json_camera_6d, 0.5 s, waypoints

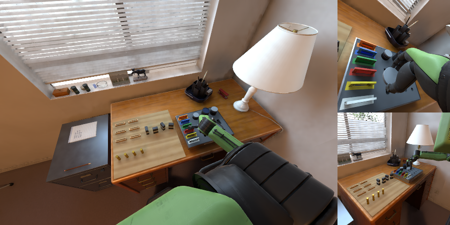R 213 93 793, 12 58 81, 19 -81 55, 49, tips 15 14 125, 24 77 125, 6 77 125, -10 43 56. Base. Head -28 52. Camera 812, 0 -62 -79
{"arm": {"position": [0.213, 0.093, 0.793], "rotation": [-0.974, -0.093, 0.208, 0.195, -0.812, 0.551], "gripper": 0.049, "thumb": [0.015, 0.014, 0.125], "index": [0.024, 0.077, 0.125], "middle": [0.006, 0.077, 0.125], "ring": [-0.010, 0.043, 0.056]}, "base": [0.000, 0.000, 0.000], "head": [-0.488, 0.907]}

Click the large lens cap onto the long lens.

{"arm": {"position": [0.260, 0.001, 0.850], "rotation": [-0.811, -0.409, 0.419, 0.577, -0.679, 0.454], "gripper": 0.034, "thumb": [0.016, 0.034, 0.122], "index": [0.023, 0.067, 0.124], "middle": [0.006, 0.067, 0.123], "ring": [-0.010, 0.043, 0.056]}, "base": [0.000, 0.000, 0.000], "head": [-0.485, 0.907]}
